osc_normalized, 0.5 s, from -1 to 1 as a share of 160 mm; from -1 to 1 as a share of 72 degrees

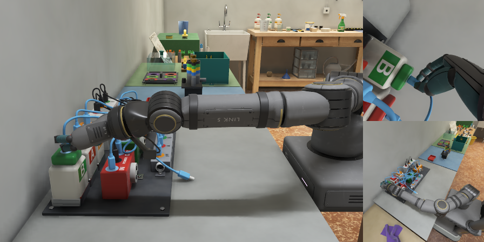R 707 221 145, 69 -64 -34, 68 73 0, 3, tips 14 32 104, 18 49 105, 2 48 107. Base. Camera 476 863 415, 0 -94 -33, -100 0 0

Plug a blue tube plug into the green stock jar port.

[0.001, 0.003, 0.004, 0.000, 0.000, 0.000, 1.00, -0.001, -0.010, -0.001, -0.004, 0.006, 0.000, -0.001, 0.011, -0.001, 0.000, 0.000, 0.000]
